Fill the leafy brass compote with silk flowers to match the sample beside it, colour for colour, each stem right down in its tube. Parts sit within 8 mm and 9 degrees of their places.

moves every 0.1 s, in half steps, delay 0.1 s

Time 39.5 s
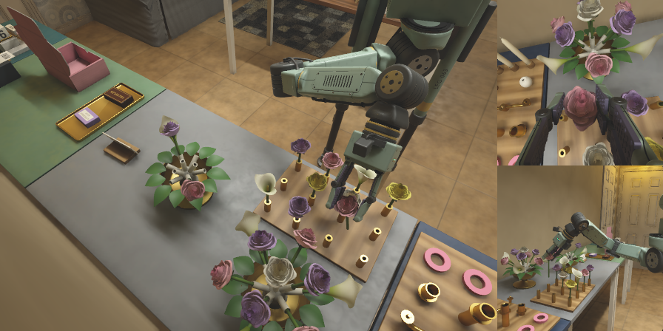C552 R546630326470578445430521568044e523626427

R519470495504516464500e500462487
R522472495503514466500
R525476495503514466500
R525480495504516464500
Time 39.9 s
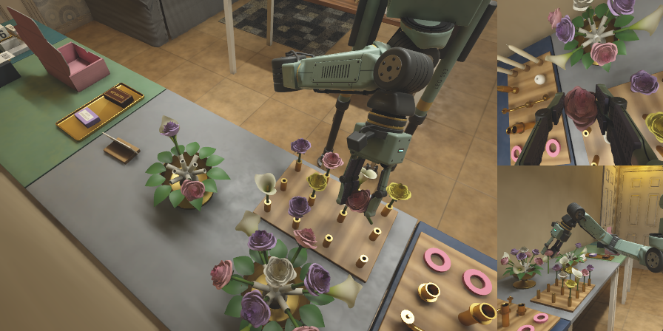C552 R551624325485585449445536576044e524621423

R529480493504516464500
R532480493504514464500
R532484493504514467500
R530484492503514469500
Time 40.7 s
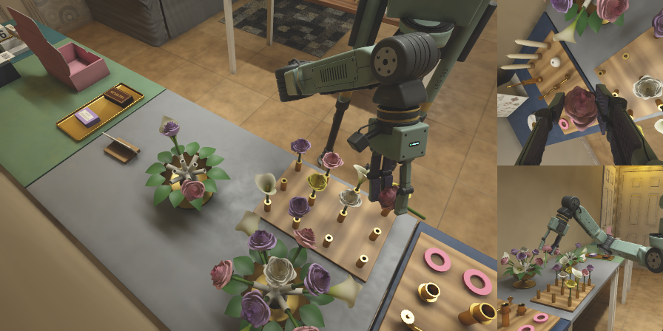C552 R562618323510588454475547584044e526619416

hold
hold
R498500499498500499500
hold
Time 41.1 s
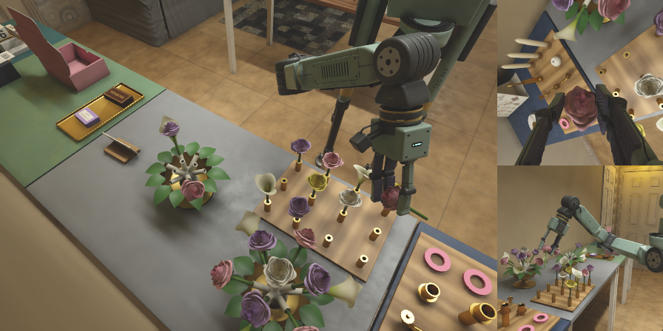C552 R562618323510588453475548584044e525618417

hold
B500497500
B500494500
B500491500
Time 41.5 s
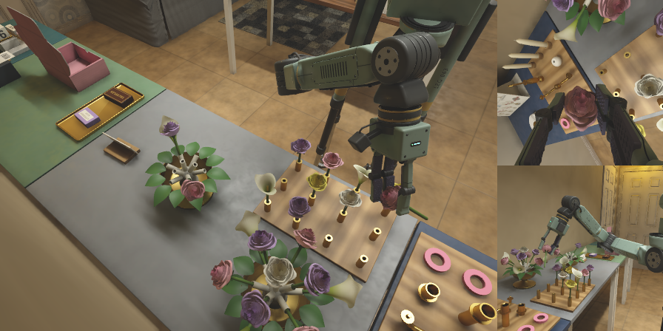C552 R561618323510588453475548584044e524618418

B500489500
B500486500
B499483500
B499480500
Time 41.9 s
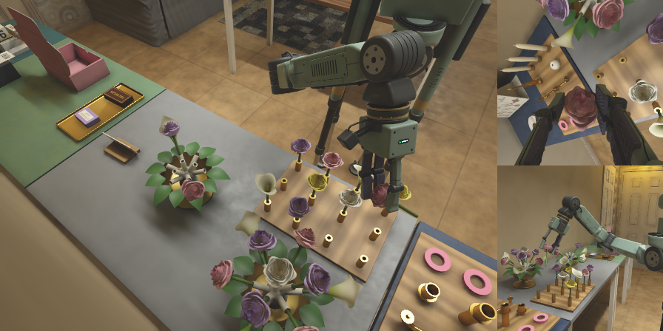C552 R556618325510588453475548584044e519618420

B500477500
B500475500
B500472501
B499470501
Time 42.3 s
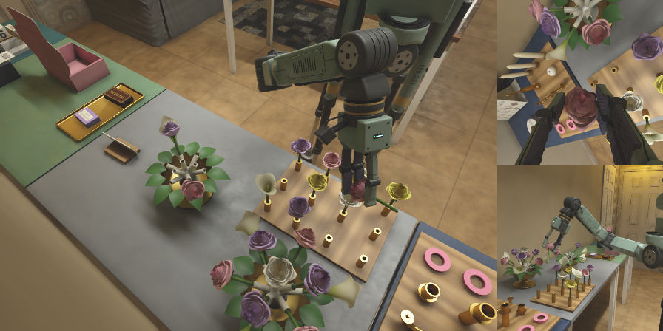C552 R546618328510588453475548584044e509618423

B499468500
B499466500
B500464500
B500462501
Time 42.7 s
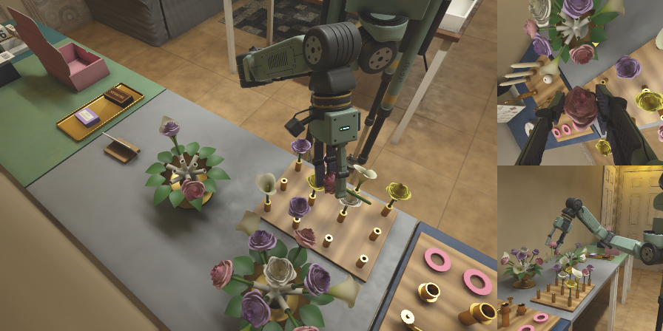C552 R533618333510588453475548584044e496618427

B499460500
B499458500
B499456500
B499457501
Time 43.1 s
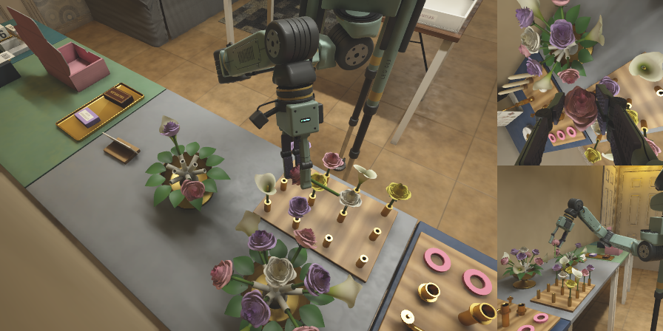C552 R516618339511588453475548584044e479618433

B499455501
B499455500
B499454500
B499453500
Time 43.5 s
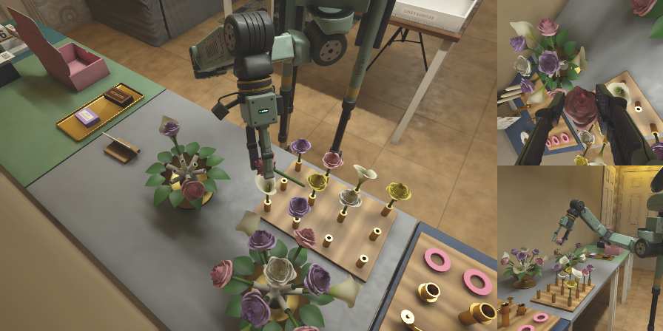C552 R499618345511588453475548584044e462618439

B500452501
B500452500
B499453500
B499454500
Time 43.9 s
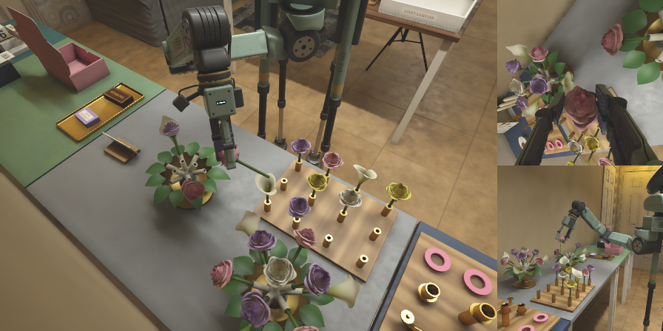C552 R480618351511588453475548584044e443618446

B499453501
B499453501
B499454500
B499456500
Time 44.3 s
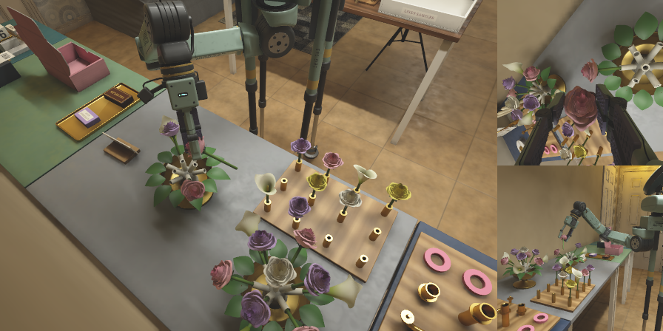C552 R462618357511588453474548584044e424618452

B499457500
B499459501
B500460500
B500462500
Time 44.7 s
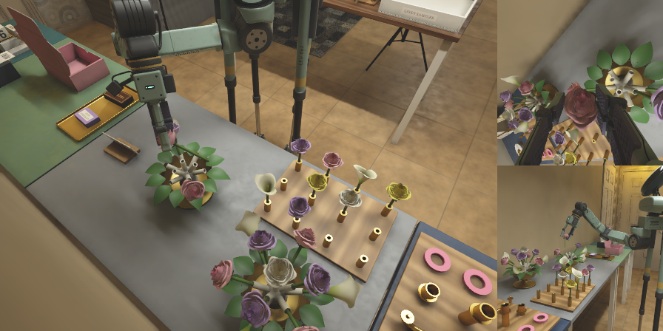C552 R445618363511588453474548584044e408618457

B499464500
B499465501
B499467501
B500469500
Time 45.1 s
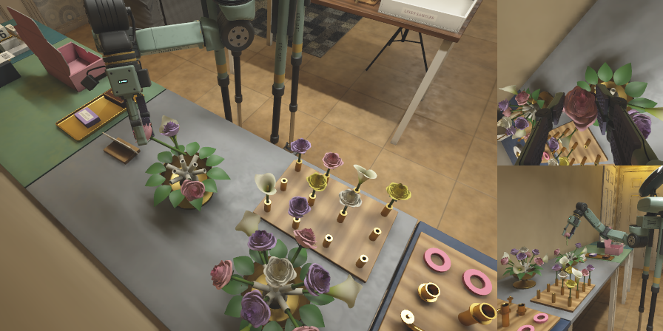C552 R432618368511588453474548584044e394618462

B500472500
B500475500
B499477500
B499480500
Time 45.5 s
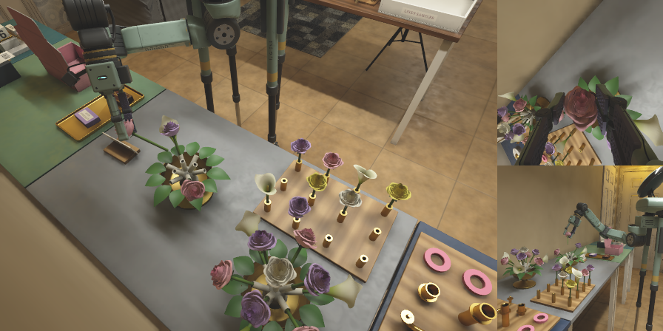C552 R421618371511588453474548584044e383618466

B500483500
B500486500
B500488500
B500491500
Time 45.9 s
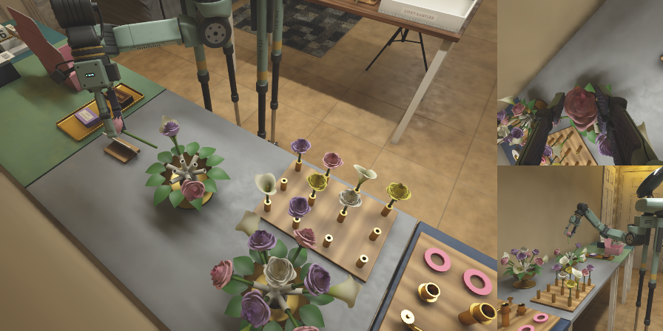C552 R415618373511588453474548584044e377618468

B500494500
hold
hold
hold
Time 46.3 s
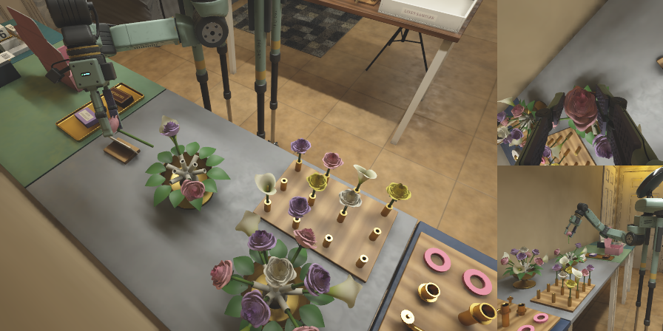C552 R414618374511588453474548584044e376618468

hold
hold
R495514503
R489532507
R484560510
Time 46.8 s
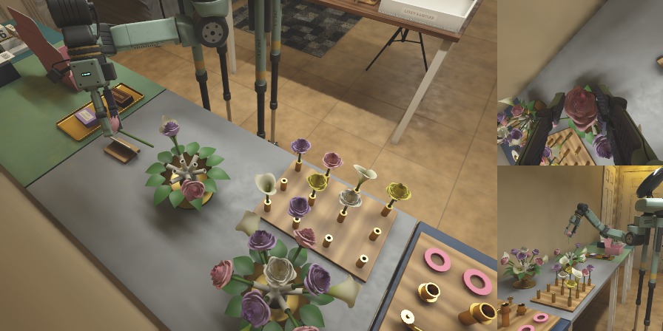C552 R413620374511588453474548584044e376621470

R485576511500502500500
R495570509
R505546504
R507522501
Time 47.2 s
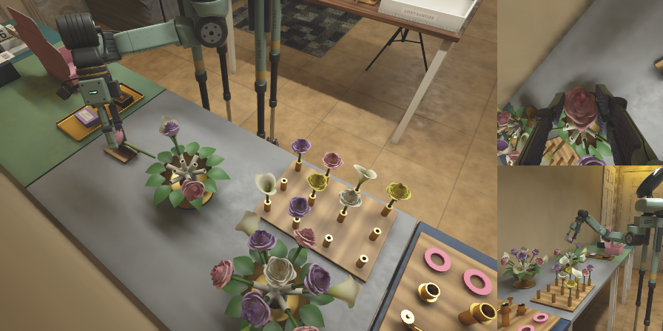C552 R411634376510588453475548584044e375630475

hold
hold
hold
R508506499
R518512497501502498500
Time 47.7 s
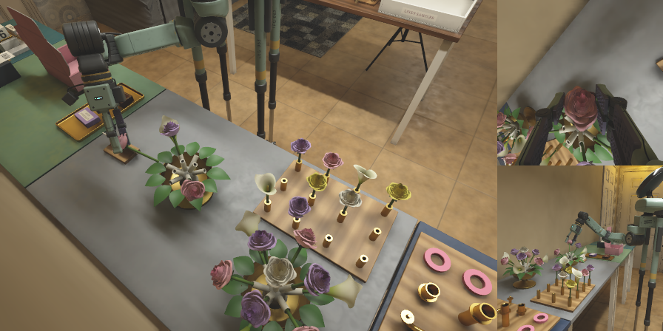C552 R412635376510588453475548584044e375630474

R521514497
R521514497
R518514497
R521514497
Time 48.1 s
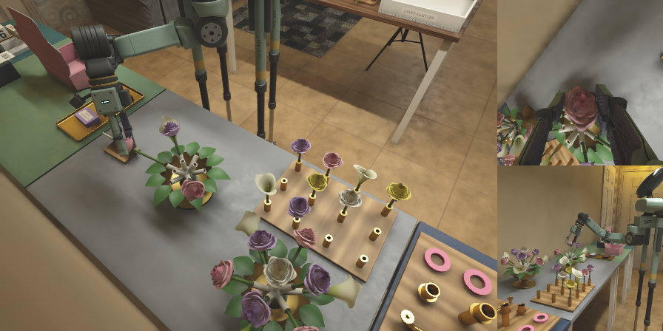C552 R416638375510588453476548585044e375631473

R523516498
R525518498
R524518496
R523516498
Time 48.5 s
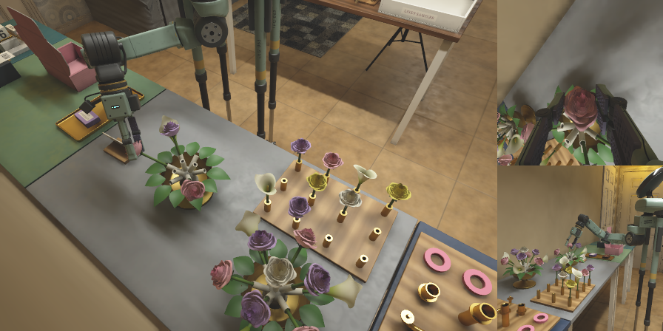C552 R421642375510588453476548585044e376633471

R517512498
R513510497
hold
hold
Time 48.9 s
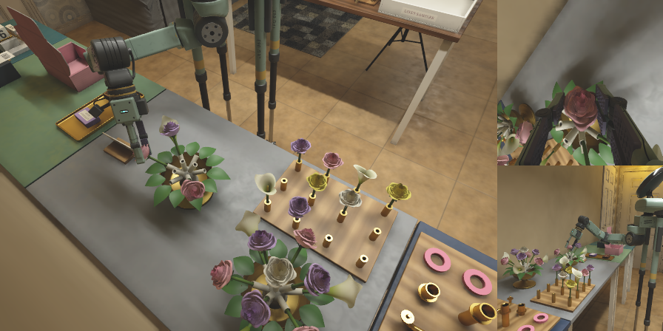C552 R424644374510588453476548585045e376634470

R504502501
hold
R504502501500500500528
hold
hold
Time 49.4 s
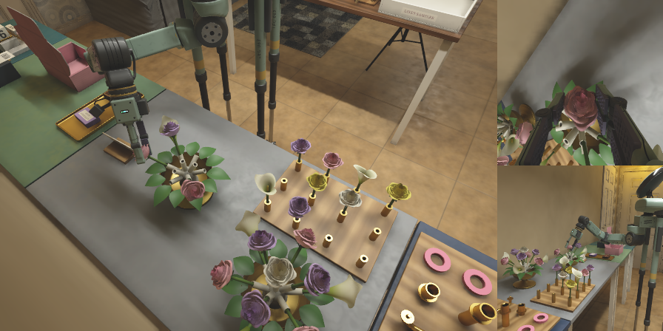C552 R424644374509588453476548585044e376634471

hold
hold
hold
hold
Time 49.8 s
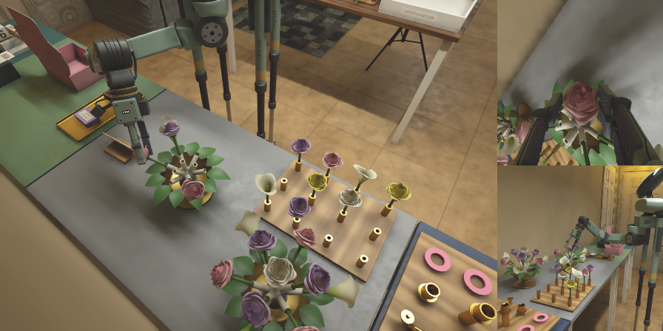C552 R425645374510588453476548585060e376634470

hold
hold
hold
R500498500
R496486507
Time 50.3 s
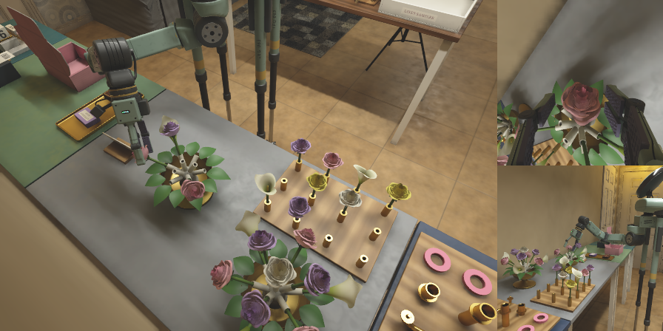C552 R425644374510588453476548585073e376634470

R494468516
R497442529500498500500e495474506
R506420539500496503500e493462505
R532416540496488507500
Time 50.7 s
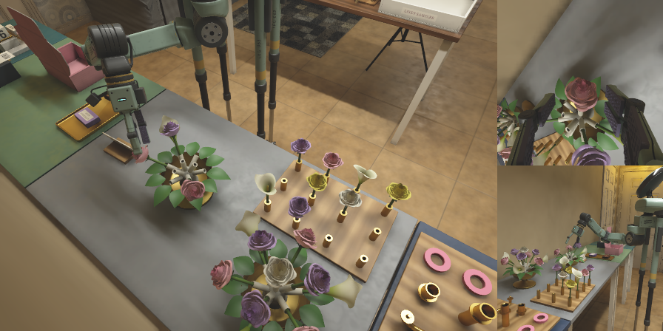C552 R424633380510588453475548584073e375628472

R561424533493480512500
R579442521490474515500
R585456517486470517500
R588468511486468517500
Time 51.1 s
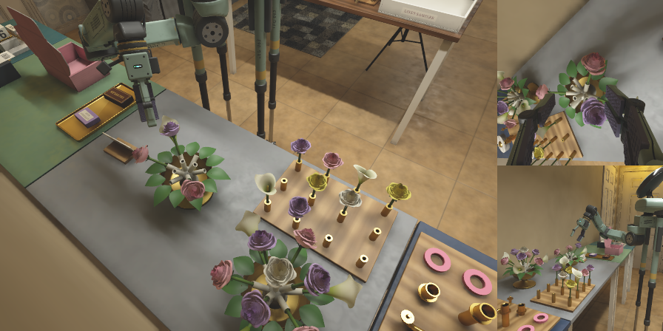C552 R439620385509585448456550575072e377618467

R590476508486466517500
R590482505486468517500
R588488503486468517500
R591492503486468517500e531476445
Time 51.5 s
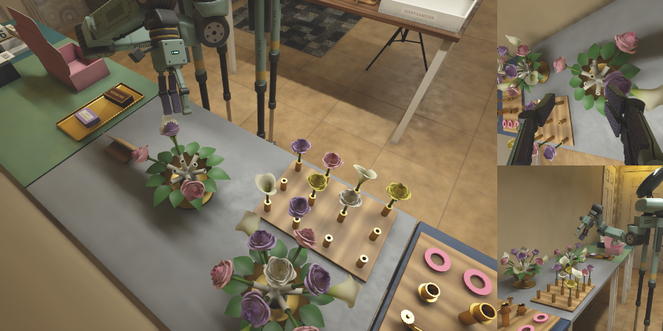C552 R458616387511581442434550556073e380611458

R595496501486466520500
R592500499485468518500
R592502499486468517500
R592504499486468517500
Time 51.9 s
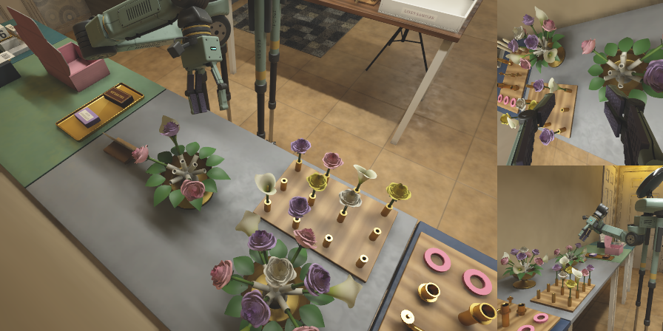C552 R477616387515576437417544534072e388605446

R592508499486468517500
R589512499486468517500
R591514498486466517500
R589516496486468517500
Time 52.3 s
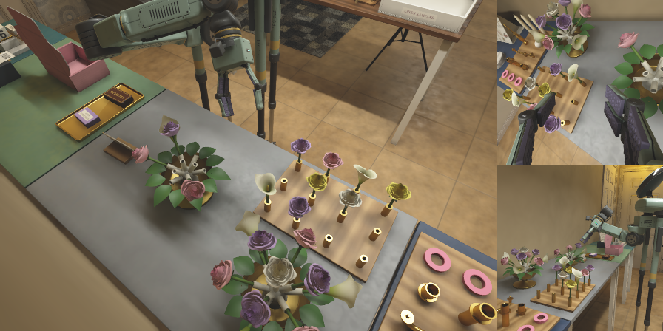C552 R497618386520572434407534509072e398599435

R588520498486468517500
R589522496486468517500e557492451
R588524495486468517500
R589528493486468517500
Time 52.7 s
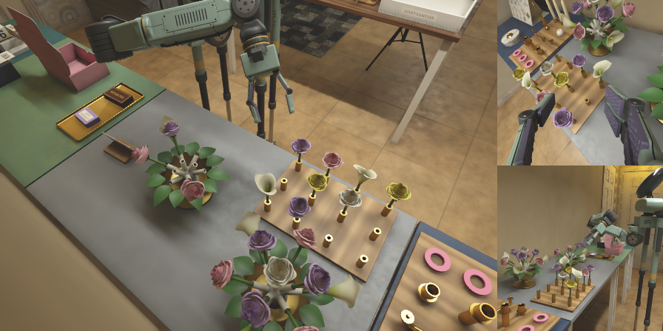C552 R515623386527568432404522484072e410597425

R586532494485468518500
R586538494485468518500
R587544489486468517500
R584554487488474514500
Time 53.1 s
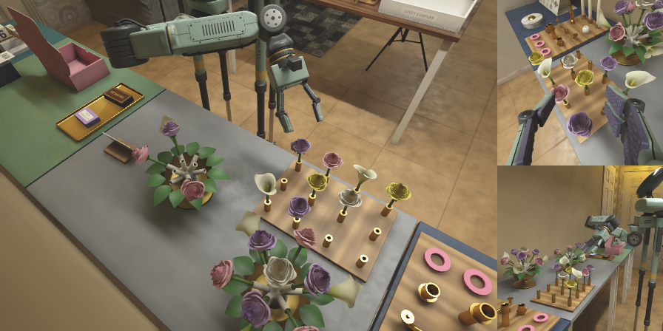C552 R534630384533565432408506461072e423595417

R575558485492482509500
R553550487496488505500
R529538488
R509520492
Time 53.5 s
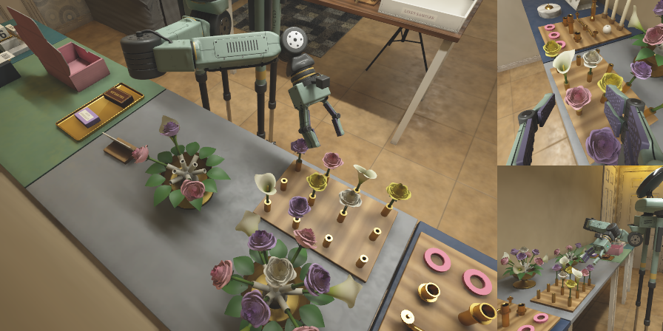C552 R545641381537564433412500452072e433599412

hold
R498500499500500500500
hold
hold
R501506498
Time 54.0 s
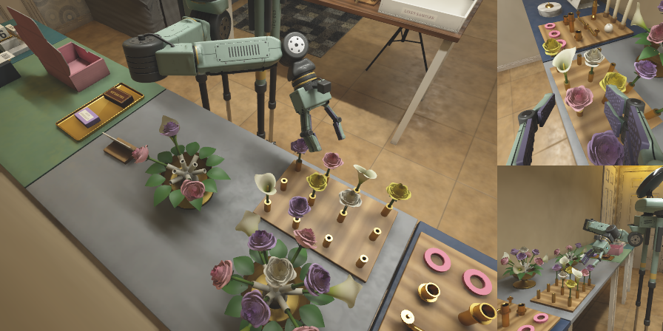C552 R546642381537564433412500452072e433600412

R504516495
R507530488
R510540482
R512544476
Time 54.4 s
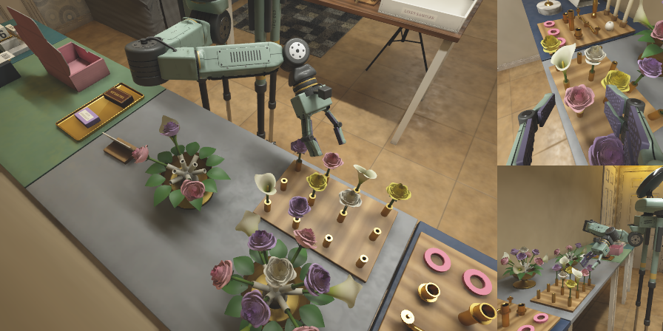C552 R547647379537564433412500452072e435603411

R513540475
R511530481
R506518487
R502508494
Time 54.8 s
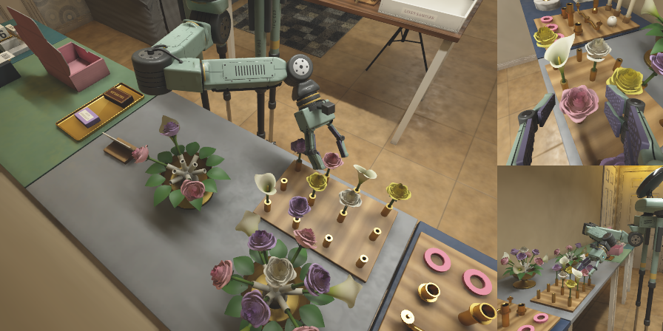C552 R549654374537564433412500452073e437607409

hold
R500500500
R500500500500500500471
hold
hold
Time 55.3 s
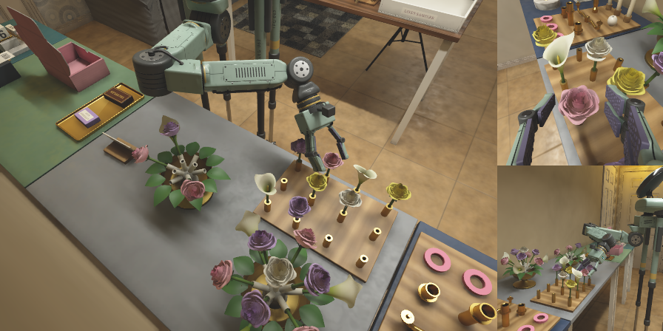C552 R549654374537564433412500452071e437607409

hold
hold
hold
hold
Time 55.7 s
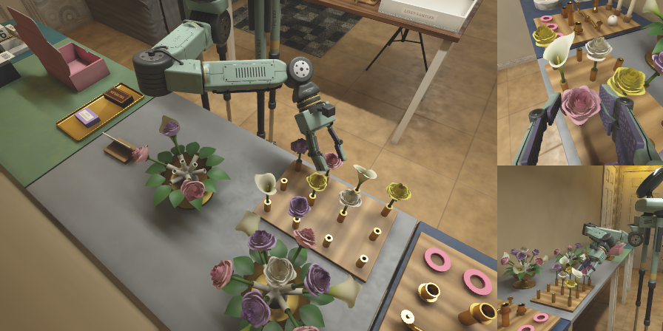C552 R549654374537564433412500452053e437607409

hold
hold
hold
R500492500
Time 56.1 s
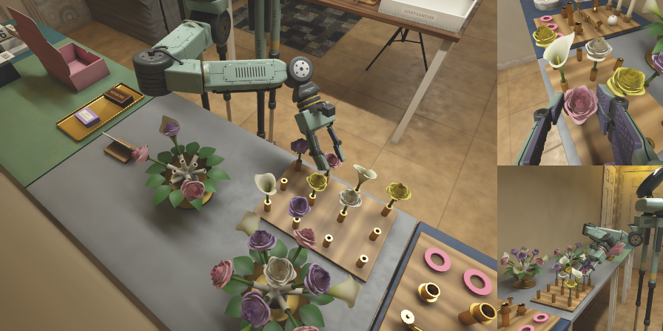C552 R549654374537564433412500452046e437607409

R500478500e500482503
R500452500500500500497e499464507
R500422500
R493402505499496504500
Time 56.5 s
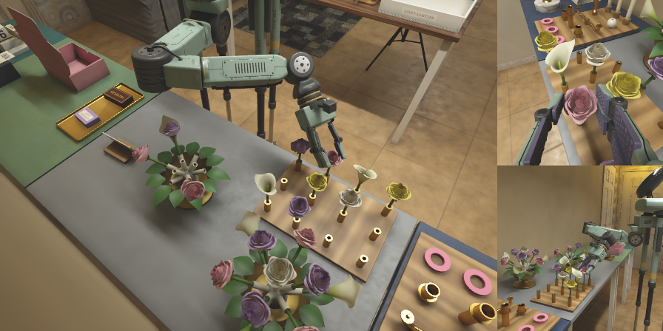C552 R549647374537564433412500452045e437601411

R483394511497490510500
R472406521494482516500
R463422529492476519500e459458531
R453436534491474524500e452490523
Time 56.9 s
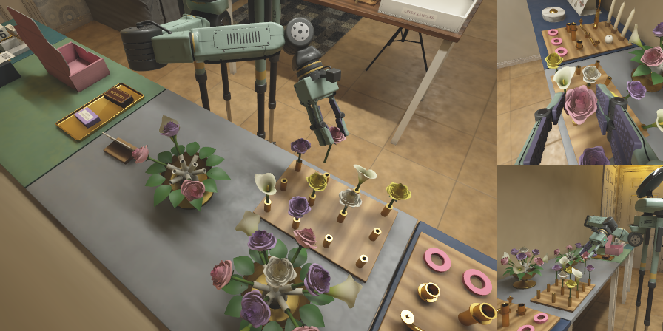C552 R545626377537565434417491444045e430590416

R447448539491472524500e450502523
R441458542492470525500e443496531
R440468541492472525500e444488536
R434474544491472526500e441494539
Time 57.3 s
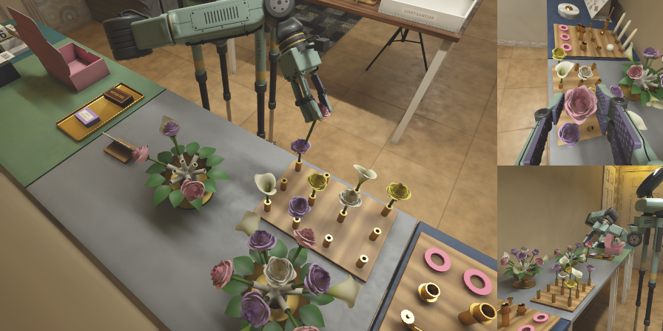C552 R534616386539568438434474430045e419589422

R432482544491472526500
R430490543492472525500
R430498543492472525500
R428504542492472525500
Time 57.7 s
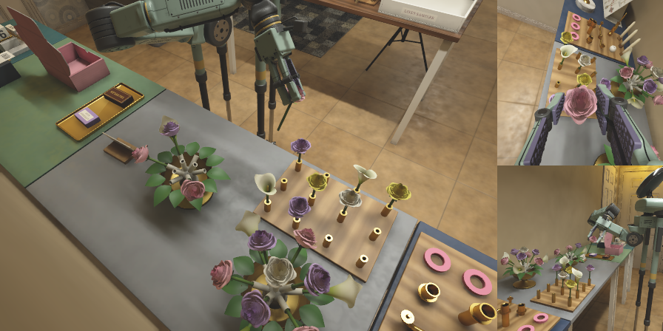C552 R519612395539571441455459421045e406590431

R425510539491472526500
R426518535492472525500e438528555
R428524533492472525500e440530559
R427530528492472525500
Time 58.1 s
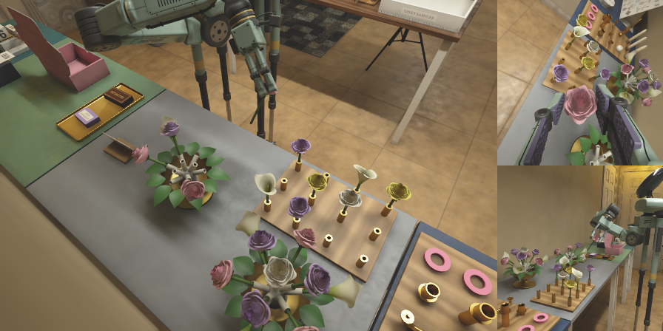C552 R504615403538574444480448417045e393596443

R427536525492472525500
R429540516492472525500
R431544508491472526500
R431552495492474525500
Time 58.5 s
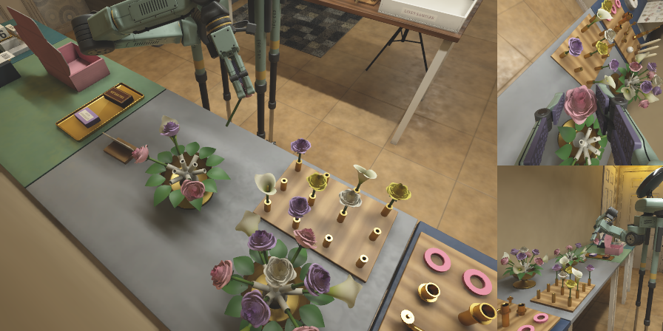C552 R489622408536577447507441420045e382609454

R430560481493478520500
R441556474496484515500
R459540474498490509500
R480522481
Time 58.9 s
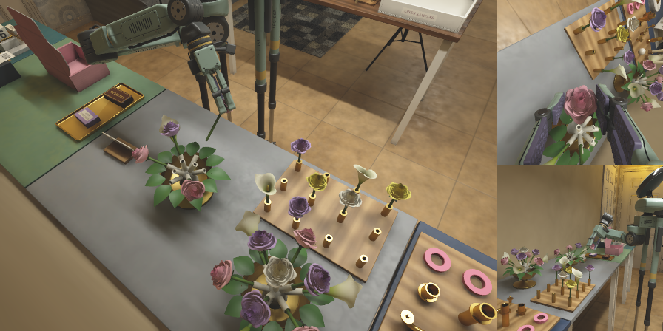C552 R476633404534579448526439425045e377623464

R492510491500500503500
hold
hold
R494504495500502500500
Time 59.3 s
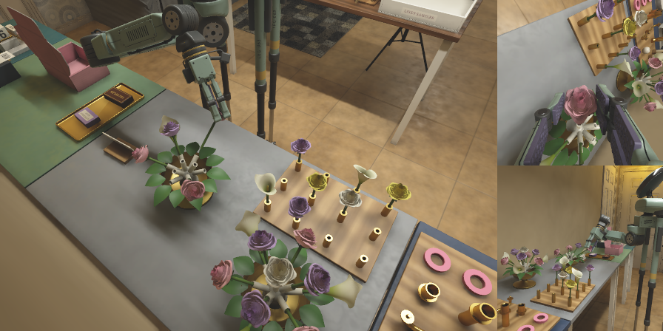C552 R474635402533579449528440425045e377623464

R487510487
R486514483500502500500
R487514484
R489514485
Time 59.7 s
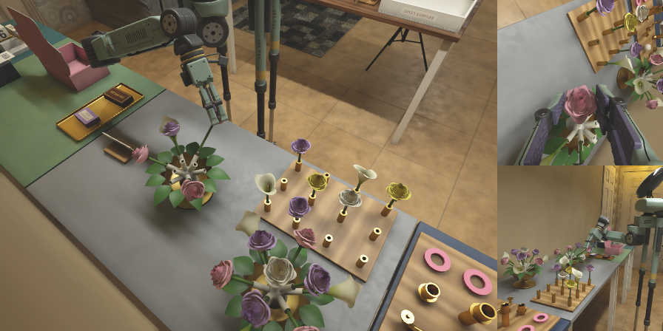C552 R472637400532579448527440425045e377626466

R487514484
R486516483
R485518480
R485518480
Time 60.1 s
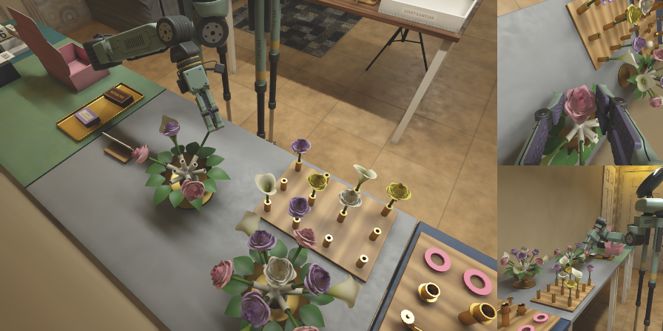C552 R469641396532579448527440425045e377629467

R486516483
R489512485
R493508489
R497506495
